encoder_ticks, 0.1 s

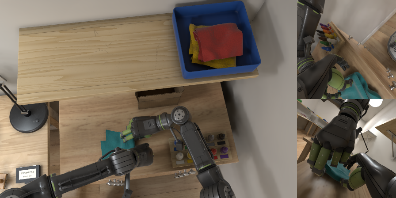R joints 44 29 -37 56 115 -80 -87, 522 -133 41, -5 55 -84, 5 84 54, 36, tips 15 21 124, 24 72 125, 6 72 125, -10 40 66, -21 39 60. L joints 81 -2 -101 78 76 -55 -16, 444 -139 45, 25 27 -93, 7 95 30, 35, tips 15 -22 125, 24 -72 125, 6 -72 125, -10 -40 66, -22 -40 58. Torso joints 470. Base. Camera 337 -149 1044, 31 -8 -95, -22 -98 1
2548,2374,1624,2682,3352,1139,1062,36,15,21,124,24,72,125,6,72,125,-10,40,66,-21,39,60,2974,2022,895,2932,2917,1418,1870,35,15,-22,125,24,-72,125,6,-72,125,-10,-40,66,-22,-40,58,470,0,0,2048

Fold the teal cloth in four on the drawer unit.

2553,2396,1630,2724,3358,1135,1099,36,15,21,124,24,72,125,6,72,125,-10,40,65,-21,40,59,2964,2024,952,2943,2897,1363,1865,35,15,-22,124,24,-71,126,7,-72,125,-10,-40,66,-21,-39,59,470,0,0,2048
